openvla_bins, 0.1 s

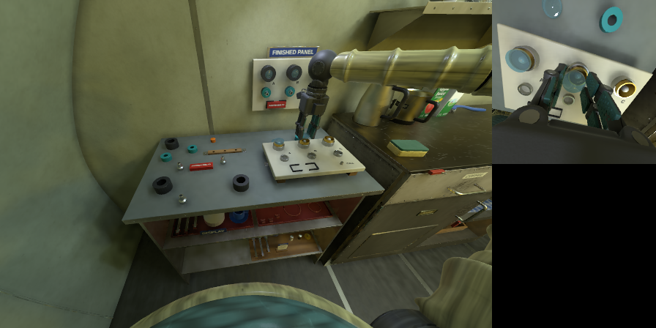R 238 -126 657, -1 77 64, 99 -8 11, 37. Base. Head -8 40. Camera 437, 0 -76 -64

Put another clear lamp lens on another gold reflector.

129 129 130 128 128 128 78 128 128 128 128 128
